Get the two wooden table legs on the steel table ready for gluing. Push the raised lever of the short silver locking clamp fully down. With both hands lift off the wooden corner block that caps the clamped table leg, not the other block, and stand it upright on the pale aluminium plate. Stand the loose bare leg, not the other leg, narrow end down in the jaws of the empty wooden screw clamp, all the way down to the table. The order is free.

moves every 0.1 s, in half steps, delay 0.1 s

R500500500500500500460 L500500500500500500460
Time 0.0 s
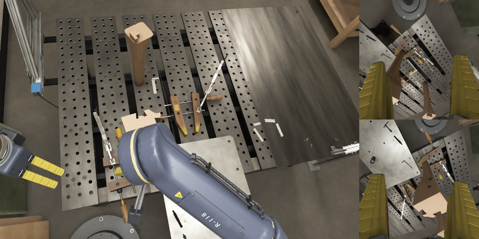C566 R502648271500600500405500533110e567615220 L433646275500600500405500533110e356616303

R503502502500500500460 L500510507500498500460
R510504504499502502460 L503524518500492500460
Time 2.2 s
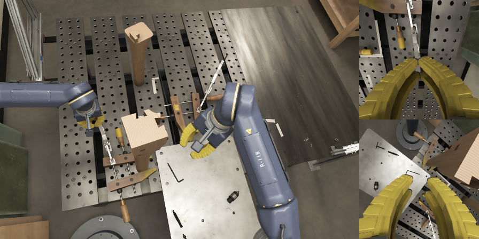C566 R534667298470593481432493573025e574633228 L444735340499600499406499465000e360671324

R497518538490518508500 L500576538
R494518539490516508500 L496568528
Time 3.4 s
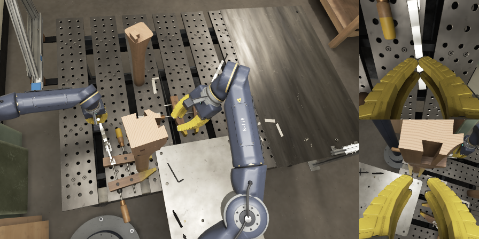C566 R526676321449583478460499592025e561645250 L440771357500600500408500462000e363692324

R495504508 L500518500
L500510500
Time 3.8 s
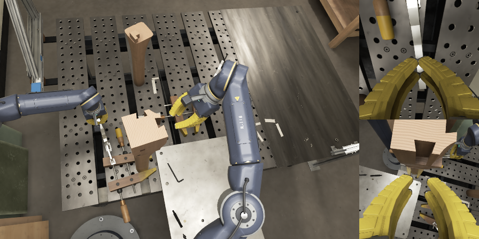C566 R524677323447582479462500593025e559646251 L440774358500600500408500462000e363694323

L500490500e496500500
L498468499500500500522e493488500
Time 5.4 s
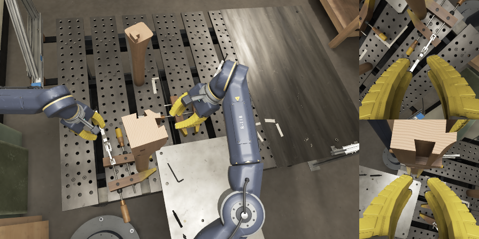C566 R525677323447582479462500593025e560646251 L452714323530596499455513412030e350679322

L529436459493464486500
L529438462494466484500
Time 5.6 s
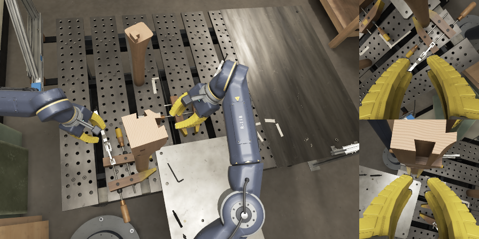C566 R525677323447582479462500593025e560646251 L454707319534594501468513406030e351678322

L530442464494466484500
L532444466493464486500
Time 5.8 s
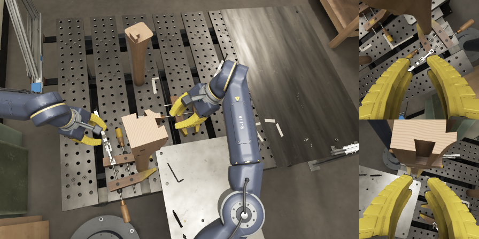C566 R525677323447582479462500593025e560646251 L457702316538592503477513403030e353676322

L530444467491464485500
L531446470494466484500
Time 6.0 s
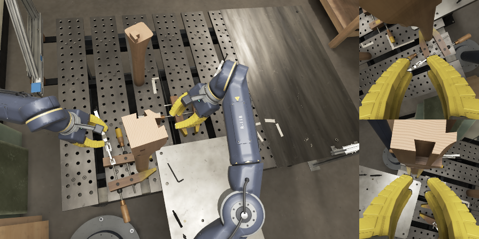C566 R525677323447582479462500593025e560646251 L461695311543590507495510401030e356675323

L530448472494466484500
L532450473494466484500
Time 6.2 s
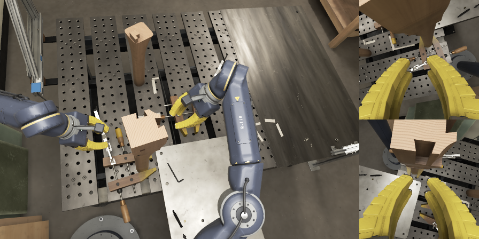C566 R524677323447582479462500593025e560646251 L464689308547587511508508401030e360673324

L532452476494466484500
L528456478494468487500
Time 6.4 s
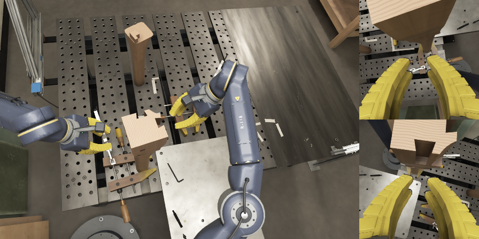C566 R525677323447582479462500593025e560646251 L466685306550585514518506402030e364671324

L522466483496476491500
L515478488497484493500
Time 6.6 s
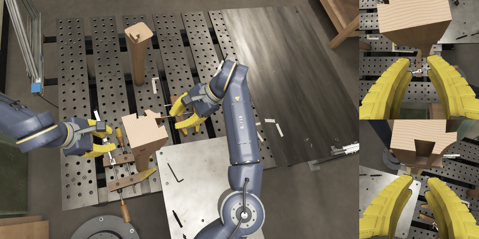C566 R525677323447582479462500593025e560646251 L470679303552583519532502405030e368668325

L508490495498492496500
L503496499
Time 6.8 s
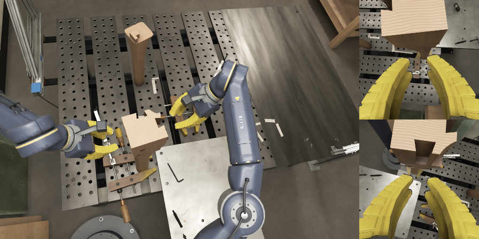C566 R525677323447582479462500593025e560646251 L472677302553582521537500407030e371666325

hold
hold
R494512498500502500500 L505514503
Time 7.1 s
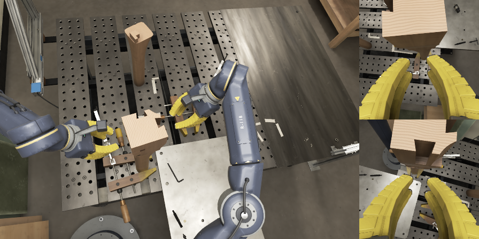C566 R525677323447582479462500593025e560646251 L472677302553582521537500407030e371666325

R487526494 L512528508
R478540490499502502500 L523540512500502500500e514536504
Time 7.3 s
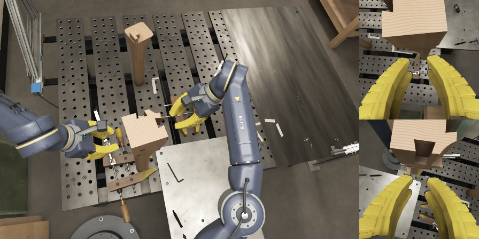C566 R524678323447582479463500593025e560647251 L472678302553582521537500407030e371667325

R471542489 L529542514
R471530489500502500500 L529530514500502500500
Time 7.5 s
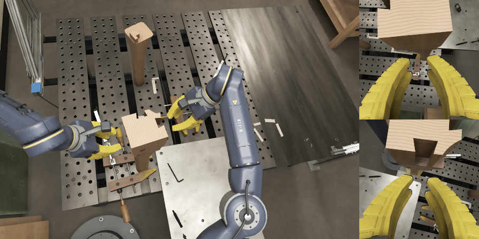C566 R522682322447582479463500593025e563650250 L474682303553582521537500407030e373670325

R473510487 L526512512
R476500489 L521500508
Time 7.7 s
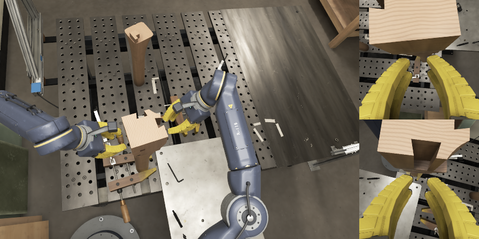C566 R519686321447582479464500593025e565653249 L477686305553582520536500407030e375673326

R483498494 L517498506
R488490497 L514490504
